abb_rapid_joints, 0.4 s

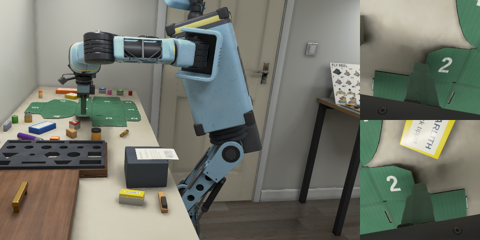R joints 106 12 -97 43 93 -81 7, 655 -164 44, -1 1 -100, 40 -92 -1, 0. L joints 113 39 -107 99 89 -73 85, 502 190 44, 1 -2 -100, 41 -91 2, 0. Torso joints 449. Base. Camera -108 1436 434, 15 -95 -28, -98 -18 9
T_ROB_R: MoveAbsJ [106.4,12.4,-97.3,42.8,93.4,-80.5,6.8], vmax, fine, tool0;
T_ROB_R: g_MoveTo 0.0;
T_ROB_L: MoveAbsJ [113.4,38.5,-106.7,99.2,88.9,-73.3,84.7], vmax, fine, tool0;
T_ROB_L: g_MoveTo 0.0;
Set_torso [448.6];
Set_base [0.0,0.0,0.0];

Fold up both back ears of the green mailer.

T_ROB_R: MoveAbsJ [103.7,11.1,-97.2,38.6,92.7,-78.6,4.1], vmax, fine, tool0;
T_ROB_L: MoveAbsJ [111.7,38.7,-108.9,98.6,87.3,-70.2,84.4], vmax, fine, tool0;
Set_base [-0.3,0.2,0.0];
